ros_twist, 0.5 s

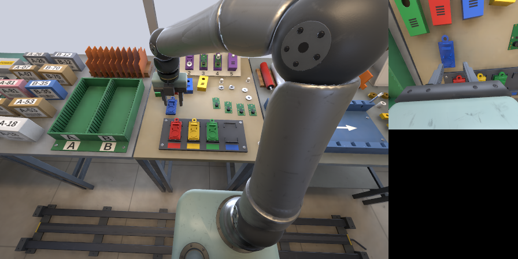R 420 253 53, -1 0 -100, 1 -100 0, 47. Camera 3 153 513, 54 3 -84, 5 -100 0

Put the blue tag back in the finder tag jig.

twist: {linear: {x: 0.030, y: 0.024, z: -0.010}, angular: {x: 0.00, y: 0.00, z: 0.00}}
gripper: {position: 0.047}
